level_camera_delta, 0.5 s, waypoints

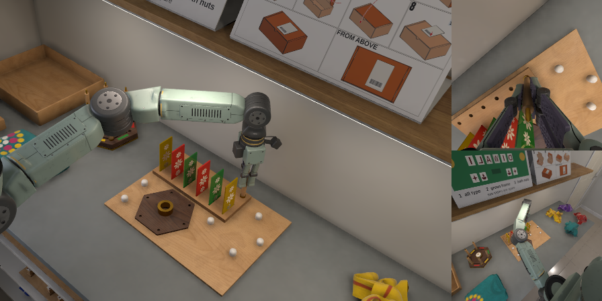R 143 929 949, 0 100 0, 27 0 -96, 11. Base. Camera 1025, 6 66 75, 100 -9 0

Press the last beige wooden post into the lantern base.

R483447512500497500489 B500500500
